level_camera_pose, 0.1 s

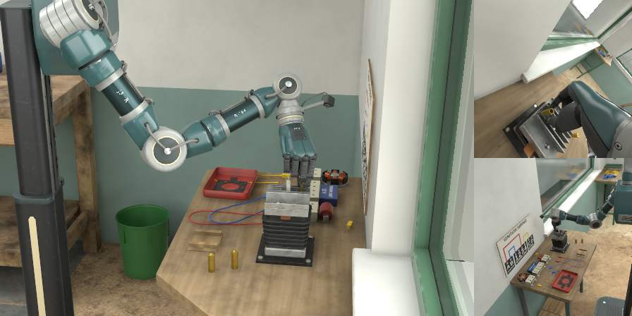R 155 650 1533, 0 100 1, 24 1 -97, 2, tips 14 34 124, 16 58 125, 6 45 63, -10 43 56, -22 42 51. Base. Camera 829, 0 36 93, 100 0 0
R539662633500600501524501403002t500500500i500500500m500500500r500500500l500500500 B500500500

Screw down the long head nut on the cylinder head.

R539662634500600501531501405000t503511497i502489497m500499500r500499500
